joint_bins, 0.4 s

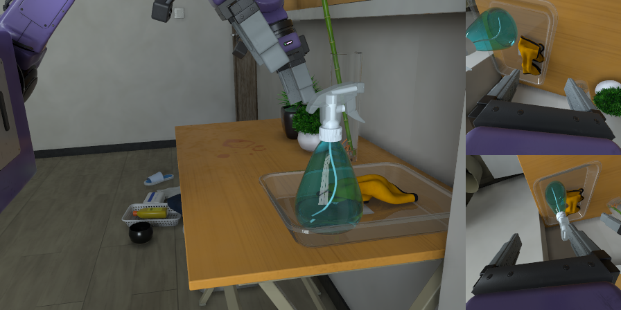R joints 125 18 87 95 58 108 -134, 510 2 308, 53 -4 -85, 7 100 0, 94. L joints 145 -7 -15 80 51 -63 -6, 636 250 204, 31 -19 -93, 3 98 -19, 92. Torso joints 599. Camera 373 -576 353, 13 94 -30, 99 -15 -4

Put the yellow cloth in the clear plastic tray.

done
